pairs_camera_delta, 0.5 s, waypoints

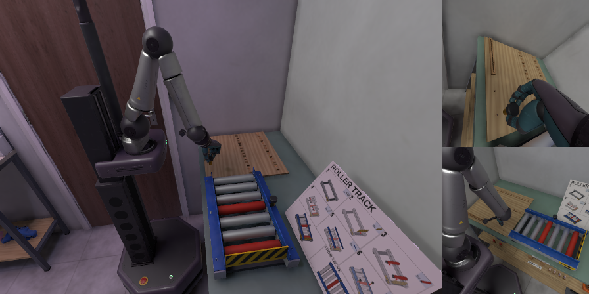R -54 54 1068, 3 84 55, 47 -49 73, 24, tips 15 25 124, 24 63 125, 6 64 125, -9 41 57, -21 40 52. Base. Camera 745, -3 -84 -55

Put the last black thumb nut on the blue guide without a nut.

position x=+0 y=-11 z=-15 grip=-15 thumb thumb_x=+3 thumb_y=+31 thumb_z=-11 index index_x=-3 index_y=-16 index_z=-6 middle middle_x=-1 middle_y=-15 middle_z=-7 ring ring_x=-1 ring_y=+1 ring_z=-1 little little_x=+0 little_y=+1 little_z=-1 | base forward=+0 left=+0 turn_left=+0.0
